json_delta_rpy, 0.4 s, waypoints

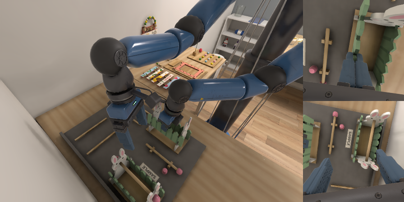R 720 -125 1075, -3 29 -96, 91 40 9, 85. L 549 -134 922, 1 -12 -99, -100 -6 0, 5. Base. Camera 869 56 1438, -53 -47 -70, -70 72 5

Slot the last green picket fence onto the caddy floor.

{"left": {"position": {"x": -0.4, "y": -0.1, "z": -19.3}, "rotation": {"roll": 0.0, "pitch": -0.1, "yaw": 0.0}, "grip": 0.00}, "base": {"forward": 0.0, "left": 0.1, "turn_left": 0.0}}
